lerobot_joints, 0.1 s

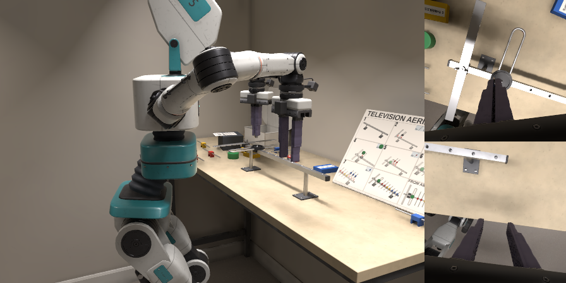R joints 137 59 -123 111 -66 90 25, 400 -300 181, 0 0 -100, 35 -94 0, 46. L joints 117 40 -100 115 111 -89 120, 382 148 163, 0 2 -100, 74 -67 -1, 2. Torso joints 309. Base. Camera 119 -1351 452, 5 98 -21, 100 -6 -1
{"right_j1.pos": 136.7, "right_j2.pos": 59.4, "right_j3.pos": -123.4, "right_j4.pos": 111.4, "right_j5.pos": -66.4, "right_j6.pos": 90.1, "right_j7.pos": 24.7, "right_grip.pos": 36, "left_j1.pos": 117.0, "left_j2.pos": 40.0, "left_j3.pos": -100.3, "left_j4.pos": 115.0, "left_j5.pos": 111.3, "left_j6.pos": -89.1, "left_j7.pos": 120.5, "left_grip.pos": 1, "t1.pos": 309.0, "forward.pos": 0.0, "left.pos": 0.0, "turn_left.pos": 0.0}

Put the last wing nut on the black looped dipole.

{"right_j1.pos": 136.8, "right_j2.pos": 59.5, "right_j3.pos": -123.4, "right_j4.pos": 111.4, "right_j5.pos": -66.3, "right_j6.pos": 90.1, "right_j7.pos": 24.6, "right_grip.pos": 36, "left_j1.pos": 115.0, "left_j2.pos": 37.7, "left_j3.pos": -101.2, "left_j4.pos": 115.0, "left_j5.pos": 109.2, "left_j6.pos": -86.1, "left_j7.pos": 125.4, "left_grip.pos": 0, "t1.pos": 309.0, "forward.pos": -0.1, "left.pos": 0.0, "turn_left.pos": 0.0}
